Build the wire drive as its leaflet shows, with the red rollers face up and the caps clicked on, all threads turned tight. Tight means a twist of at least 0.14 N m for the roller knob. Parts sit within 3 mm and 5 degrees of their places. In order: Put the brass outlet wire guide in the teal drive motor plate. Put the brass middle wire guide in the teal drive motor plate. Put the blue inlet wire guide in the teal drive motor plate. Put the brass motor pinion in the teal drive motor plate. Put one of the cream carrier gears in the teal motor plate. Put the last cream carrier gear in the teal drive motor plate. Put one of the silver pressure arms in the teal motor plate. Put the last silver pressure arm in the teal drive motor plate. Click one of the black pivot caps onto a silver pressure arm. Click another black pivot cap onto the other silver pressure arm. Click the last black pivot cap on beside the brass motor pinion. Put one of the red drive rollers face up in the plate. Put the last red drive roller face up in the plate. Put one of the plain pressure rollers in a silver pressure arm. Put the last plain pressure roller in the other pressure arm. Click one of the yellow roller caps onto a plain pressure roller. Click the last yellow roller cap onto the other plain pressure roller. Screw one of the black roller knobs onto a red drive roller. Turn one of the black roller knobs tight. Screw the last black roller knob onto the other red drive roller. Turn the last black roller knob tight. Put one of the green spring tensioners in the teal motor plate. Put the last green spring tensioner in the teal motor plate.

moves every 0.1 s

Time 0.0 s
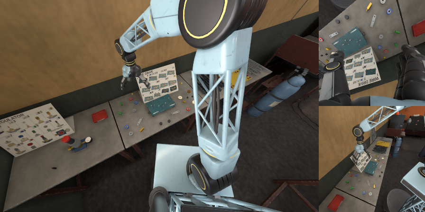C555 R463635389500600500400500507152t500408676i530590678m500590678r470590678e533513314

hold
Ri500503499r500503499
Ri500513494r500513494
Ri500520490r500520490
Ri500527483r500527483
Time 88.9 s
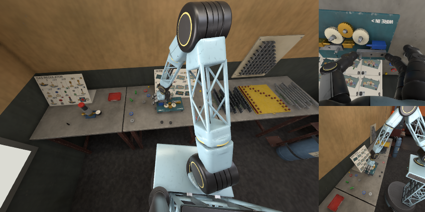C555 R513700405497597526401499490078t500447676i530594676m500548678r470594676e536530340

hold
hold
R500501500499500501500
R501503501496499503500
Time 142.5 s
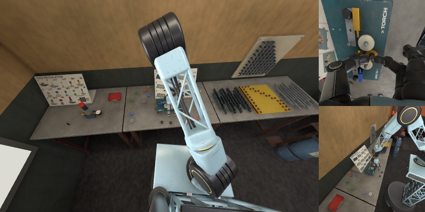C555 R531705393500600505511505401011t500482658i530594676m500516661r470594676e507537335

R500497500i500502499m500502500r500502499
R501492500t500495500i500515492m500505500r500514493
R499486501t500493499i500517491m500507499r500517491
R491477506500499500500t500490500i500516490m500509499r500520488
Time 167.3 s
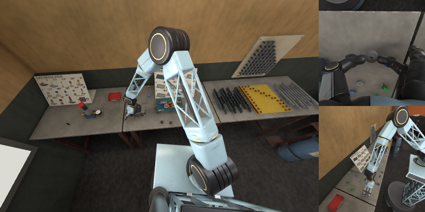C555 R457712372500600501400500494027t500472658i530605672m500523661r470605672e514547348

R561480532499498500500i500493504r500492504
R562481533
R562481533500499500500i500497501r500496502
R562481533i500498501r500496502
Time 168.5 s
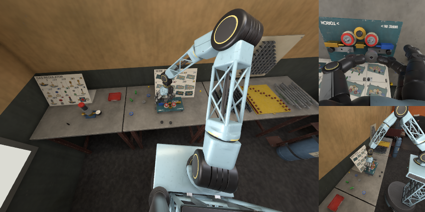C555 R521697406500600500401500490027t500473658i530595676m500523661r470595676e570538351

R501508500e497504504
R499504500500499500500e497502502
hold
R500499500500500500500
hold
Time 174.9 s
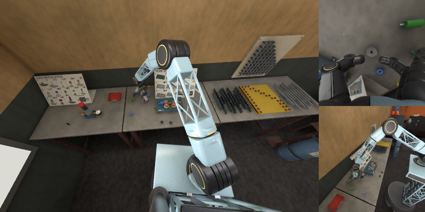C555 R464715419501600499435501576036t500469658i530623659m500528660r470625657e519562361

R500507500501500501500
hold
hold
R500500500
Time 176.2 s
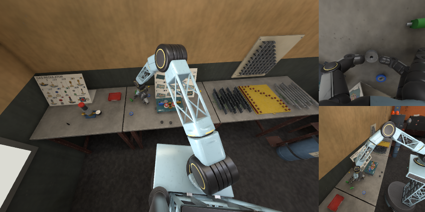C555 R464723419500600500435500576036t500469658i530623659m500528660r470625657e518568363

R500503500
hold
hold
Rt500503500i500502498m500497500
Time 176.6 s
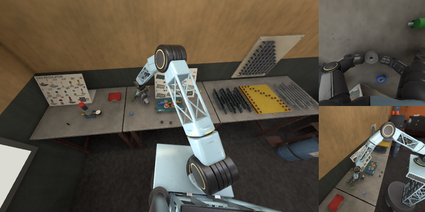C555 R464724419500600500435500576035t500469658i530623659m500528660r470625657e517568363

Rt500505500m500495500
hold
Rt500499500m500495500
Rt500500499m500497499r500499501
Rt500502499i500500499m500495498r500496503
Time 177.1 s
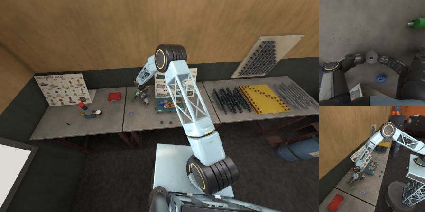C555 R464724419500600500435500576029t500472658i530622660m500524660r470625657e517568363

R500497500i500498501m500497498r500495505
R500490500t500504498i500498502m500496498r500494505
R501478500500504500500m500495498r500493506
R501465500500510500500t500504498i500501499m500494498
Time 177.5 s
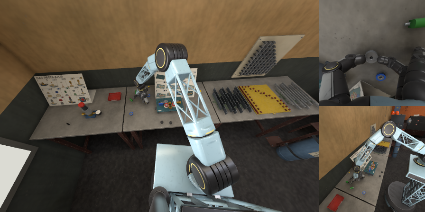C555 R464720419500600500437500577028t500472658i530617664m500523660r470618663e518565362

R503454499500517500500t500505498i500499501r500495504
R506448497500524500500i500498502m500492497
R513448495500530500500t500506498i500498501m500491497r500497502
R521454491499533500500i500498502m500490496r500497502
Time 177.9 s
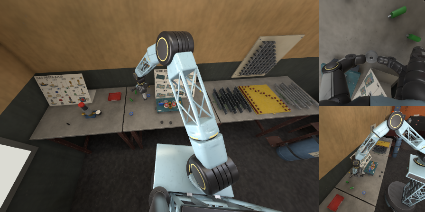C555 R467699418500600501465499594028t500473658i530613666m500523660r470613666e520550353

R530468488499535500500t500507497i500498501m500489495r500496502
R539485487499536499500t500508497m500488495r500495503
R545497488499536499500i500497502m500487494r500493504
R548501490499537500500t500509496i500493504r500492505
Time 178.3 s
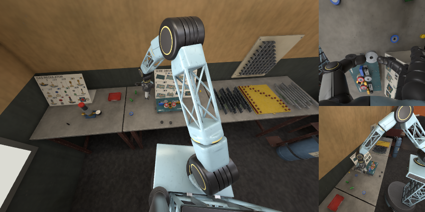C555 R482691413500600500516500599027t500473658i530611668m500523661r470607670e523538344

R549501493500538500500i500493505r500492504
R548500494500537499500
R547500495499536499500i500497502r500495502
R549500496499536500500i500502498r500495502
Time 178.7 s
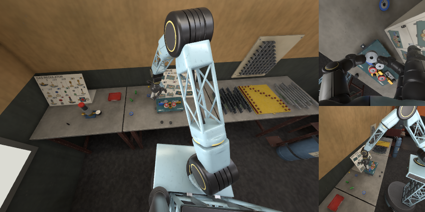C555 R502692410500600500565500576027t500473659i530604673m500523661r470599674e527533341

R551501497500536500500e514493497
R552501497500534499500i500500499
R552502497500531499500i500495503
R550504497500526499500i500493504
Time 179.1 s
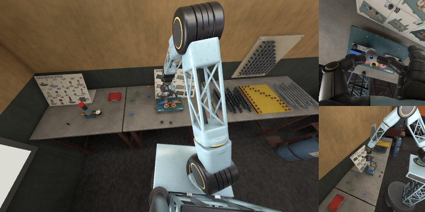C555 R524692409500600500594500535027t500473659i530604672m500523661r470595676e532531340

R544507497500521500500
R536510498500515500500
R524511498500509499500
R511511499500504499500
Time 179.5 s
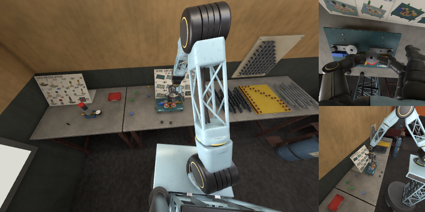C555 R539696408500600500599500512027t500473659i530599675m500523661r470595676e537532342

R502508500
R500505500
hold
R500500500500500500500
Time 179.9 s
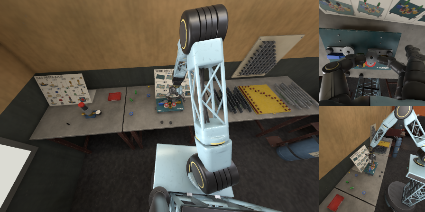C555 R540699408500600500599500511027t500473659i530599675m500523661r470595676e537533344

hold
hold
hold
R499500500
R498502500500500499500
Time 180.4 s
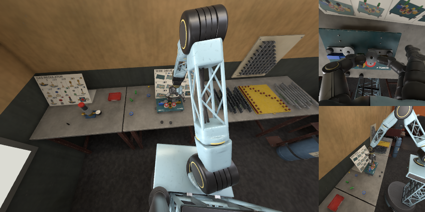C555 R540699408500600500599500511027t500473659i530599675m500523661r470595676e537533344

R498504500501500498500
R498505500
R500505500
R501505500
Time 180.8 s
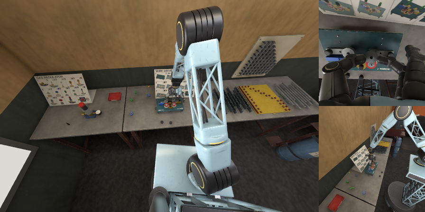C555 R539701408502600501599498511027t500473659i530599675m500523661r470595676e535534345

R500506500
R500505500
R500505500
R500505500
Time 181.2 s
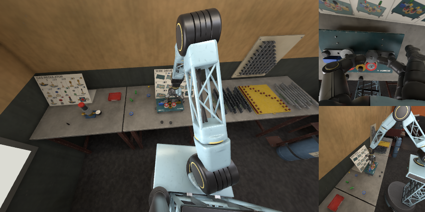C555 R539703408502600501599498511027t500473659i530599675m500523661r470595676e534536346

R500505500
R500505500
R500504500
hold
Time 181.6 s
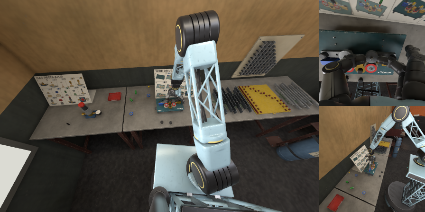C555 R539705408502600501599498511027t500473658i530599675m500523661r470595676e534537347

hold
Rt500504498i500499500m500493497
R500500500t500500501i500501500m500499500
Rt500499500i500501500m500501500
hold
R500499500t500498500i500499500m500502500
R500497500t500496500i500511493m500505500r500513493
R501492499t500497499i500518488r500520489
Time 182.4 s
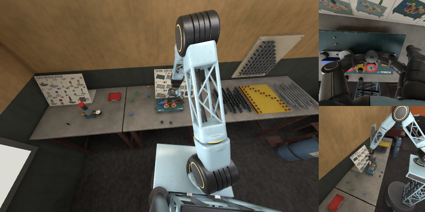C555 R539704408502600501599498511033t500470659i530605672m500527661r470602673e534537347

R502485500t500499499i500519487m500503499r500520488
R512475506i500514489r500516489
R524470513i500509493r500511492
R542475523r500507494
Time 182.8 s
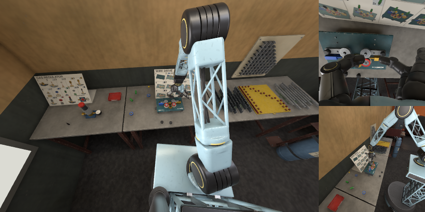C555 R544696411502600501599498511035t500470658i530622659m500528660r470621660e538532343

R554485529i500503498
R560495533r500503497
R561501533499499500500
R559503531500494500500
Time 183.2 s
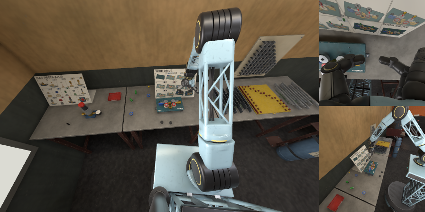C555 R570692425502600500599498512035t500470658i530623659m500528660r470622660e551536349

R557503530500487500500i500502498
R552503528501477500500
R547503525500469500500
R542502523500463500500
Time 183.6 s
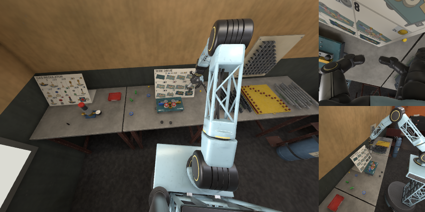C555 R591693437502600500588499547035t500470658i530623659m500528660r470622659e567543355

R539502522501460500500i500503497e546516506
R538503521501459500500
R538503520500459500500
R536504521500458500500
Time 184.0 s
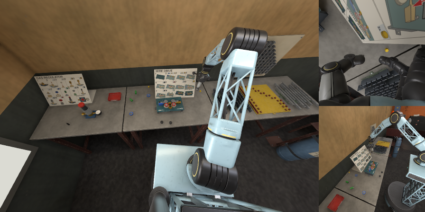C555 R607695446501600500546499589035t500470658i530622659m500529660r470622659e585551358

R535505523500458501500
R533509524500459501500
R530514525500461501500
R519525520500464500500
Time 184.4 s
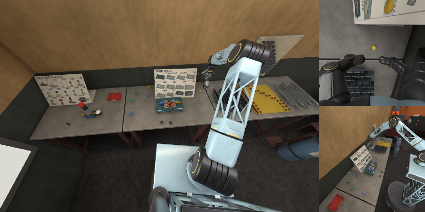C555 R620699456500600500488500599035t500470658i530622659m500529660r470622659e600564361

R509534513501469500500
R501537506501477500500
R500532502501484500500
R499523500501491500500
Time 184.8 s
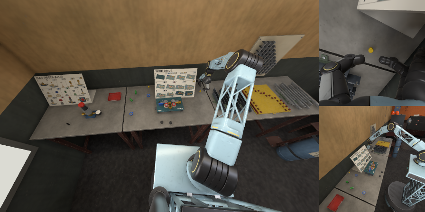C555 R622713458500600500458500591035t500470658i530622659m500529660r470622659e606577365

R499514500
R499506500
R500503500
R500501500500500500500
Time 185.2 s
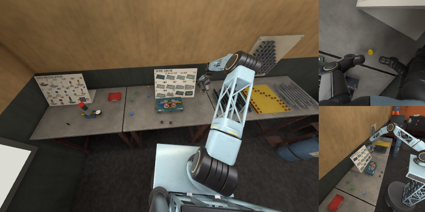C555 R622716458500600500457500590035t500470658i530622659m500529660r470622659e607579366

hold
hold
R500506499t500503500i500502498m500497500r500502498
R501513498t500505500m500495500
R501516497
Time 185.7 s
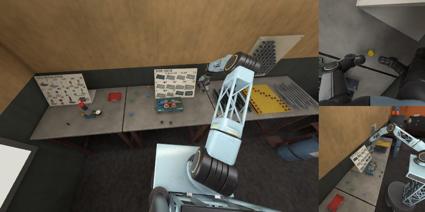C555 R622719458500600500457500590031t500472658i530622660m500526660r470622660e607581366

R500514498i500503497m500495500r500503497
R500510499t500502500m500495500
R500507500t500503500
Rt500503500m500497500
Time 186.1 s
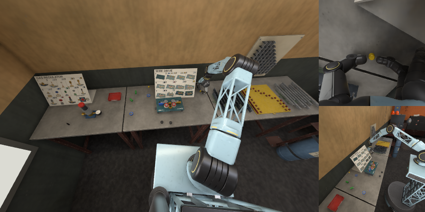C555 R622723457500600500457500590022t500475658i530621660m500520660r470621660e607584367

R500501500t500501500m500500501
Rt500501499i500503497m500497499r500503497
Rt500501500i500504496m500499500r500504496
Rt500504500i500504496m500498500r500504496
Rt500505500m500496500
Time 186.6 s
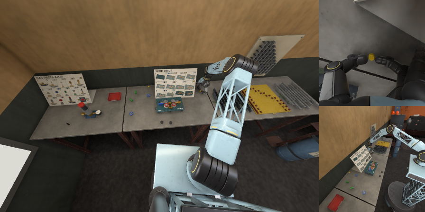C555 R622724457500600500457500590018t500477658i530620661m500518660r470620661e607584367

Rm500495500
Rt500504500m500495500
Rt500504500m500495500
Rt500501499i500504496m500496498r500504496
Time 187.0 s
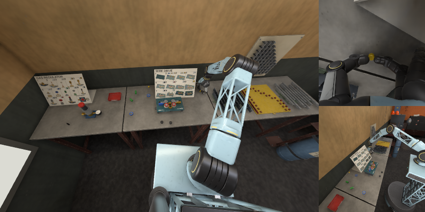C555 R622724458500600500457500590010t500481658i530620661m500515661r470620661e607584367

Rt500505496i500501499m500490494r500501499
Rt500509494i500497503m500484490r500497502
R500499500t500510494i500494505m500484490r500494505
R500493500t500511494i500493505m500482490r500494504
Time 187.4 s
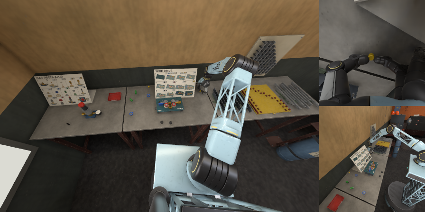C555 R622724458500600500457500590010t500481658i530617663m500514660r470615665e607584367

R500484499i500493505r500496503
R503469495500499500500r500497502
R508458488500498500500t500512493i500494504r500495503
R517455473500496500500r500497502
